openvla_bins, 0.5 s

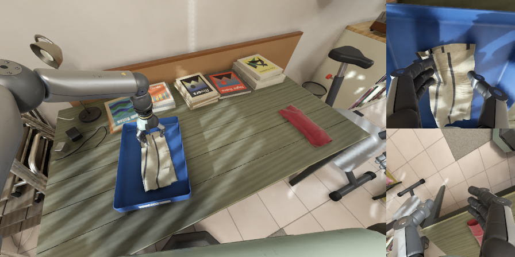R 756 141 579, 0 64 76, -100 -1 1, 69, tips 0 -44 145, 23 42 146, 0 42 147, -23 42 147. L -199 37 762, -2 62 78, 98 -12 12, 67, tips 0 43 145, 23 -40 146, 0 -41 147, -23 -41 147. Base. Camera 662, 0 -63 -78

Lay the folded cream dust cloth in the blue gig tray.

128 128 128 128 128 128 140 128 128 128 128 128 128 128 128 128 128 128 128 123 131 129 128 126 128 130 128 131 128 128 126 128 128 127 128 128 127 128 128 128 128
